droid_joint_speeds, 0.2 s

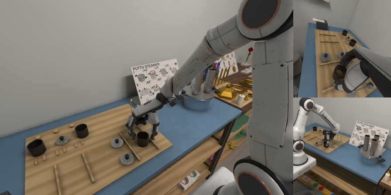R joints 14 16 123 39 60 -115, 499 52 57, -20 17 -96, 64 77 0, 71, tips 22 20 177, 34 113 178, 9 113 178, -14 57 94, -31 55 85. Torso joints 527. Base. Camera 79 341 571, 70 -51 -50, -58 -82 2

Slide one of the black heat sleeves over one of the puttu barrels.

[0.00, 0.00, 0.00, 0.00, 0.00, 0.00, 0.54, 0.000, 0.010, 0.000, 0.000, -0.010, 0.000, 0.000, -0.010, 0.000, 0.000, 0.000, 0.000, 0.000, 0.000, 0.000, 0.000, 0.000, 0.000, 0.00]
